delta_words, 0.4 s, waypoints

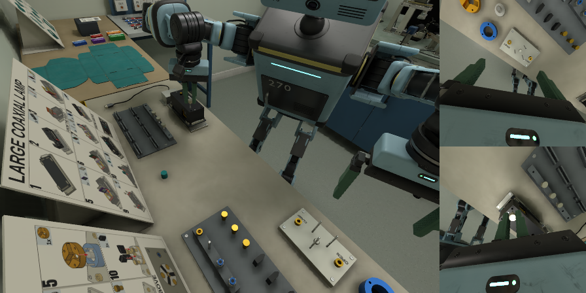R -74 380 597, -1 100 0, -100 -1 -3, 13. L 274 300 177, 0 100 0, -85 0 52, 110. Base. Camera 1349, 4 70 71, 100 -6 0

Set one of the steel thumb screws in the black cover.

R down 2 tipaway 0 close 13 L down 1 tipaway 0 B500500500
